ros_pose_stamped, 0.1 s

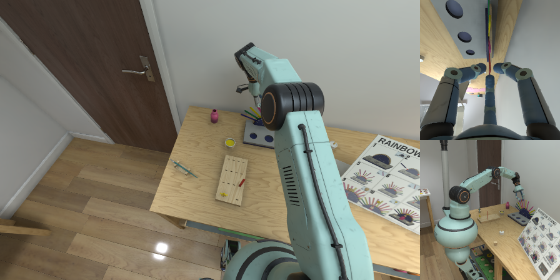R 657 86 188, 2 -52 -86, 86 -43 28, 15, tips 0 -16 146, 13 8 147, -13 8 146. Base. Head 12 57. Camera 37 225 756, 53 11 -84, 21 -98 0
pose: {position: {x: 0.6573, y: 0.0855, z: 0.1884}, orientation: {x: 0.837, y: 0.477, z: -0.123, w: 0.239}}
gripper: {position: 0.0153}
thumb: {thumb_x: 0.0000, thumb_y: -0.0160, thumb_z: 0.1461}
index: {index_x: 0.0133, index_y: 0.0079, index_z: 0.1466}
middle: {middle_x: -0.0133, middle_y: 0.0077, middle_z: 0.1463}
base: {forward: 0.0000, left: 0.0000, turn_left: 0.000}
head: {pan: 0.211, tilt: 0.995}

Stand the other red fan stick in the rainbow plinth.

pose: {position: {x: 0.6491, y: 0.0947, z: 0.2056}, orientation: {x: 0.838, y: 0.476, z: -0.123, w: 0.239}}
thumb: {thumb_x: 0.0000, thumb_y: -0.0162, thumb_z: 0.1461}
index: {index_x: 0.0127, index_y: 0.0074, index_z: 0.1467}
middle: {middle_x: -0.0135, middle_y: 0.0080, middle_z: 0.1463}
base: {forward: 0.0000, left: 0.0001, turn_left: 0.000}
head: {pan: 0.209, tilt: 0.993}
